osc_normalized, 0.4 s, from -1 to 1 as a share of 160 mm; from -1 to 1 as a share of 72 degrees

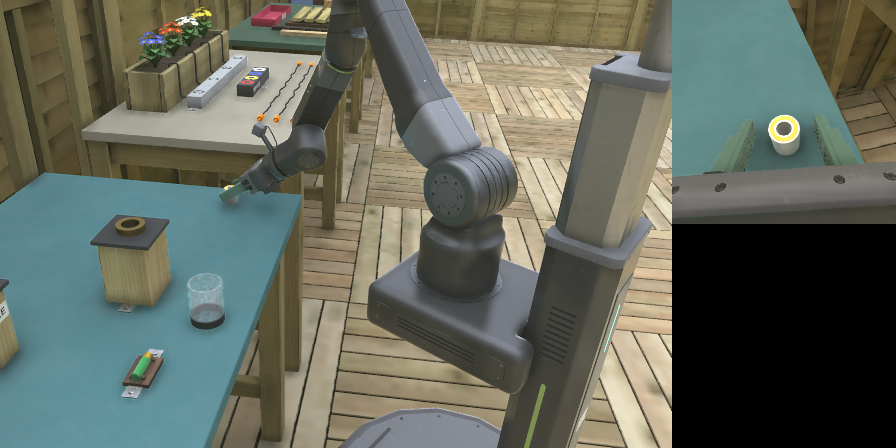R 631 32 34, 75 33 -57, 41 -91 0, 59. Base. Camera -322 853 628, 54 -69 -48, -77 -63 4

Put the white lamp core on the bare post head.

[0.001, 0.004, -0.005, 0.000, 0.000, 0.000, 0.56, 0.000, 0.000, 0.000]
